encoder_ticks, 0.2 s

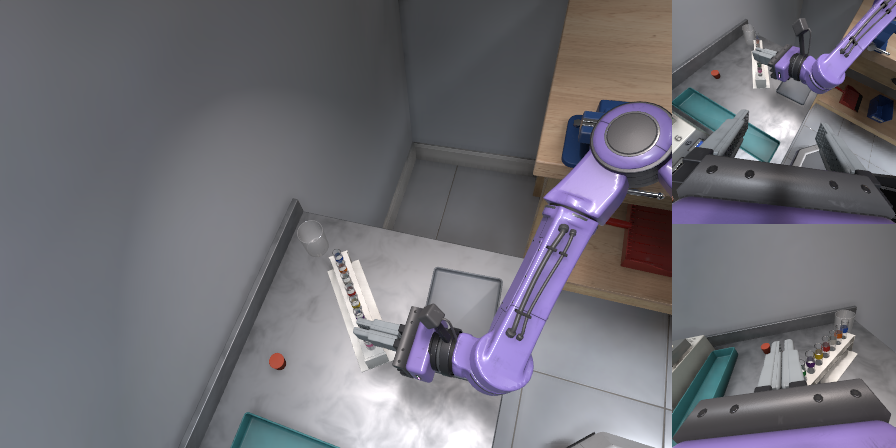R joints 89 38 63 110 -30 86 88, 623 -126 147, 97 -3 -23, -3 -100 -1, 5. L joints 159 43 25 133 -14 -18 136, 435 71 261, 30 -68 -67, -92 -38 -2, 94. Torso joints 768. Camera 440 69 884, 34 -42 -84, -92 -34 -20
3058,2475,2765,3298,1709,3030,3053,5,3853,2534,2331,3557,1884,1842,3597,94,768

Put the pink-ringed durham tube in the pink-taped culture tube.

3057,2474,2764,3297,1709,3029,3053,5,3853,2534,2332,3557,1884,1842,3597,94,768
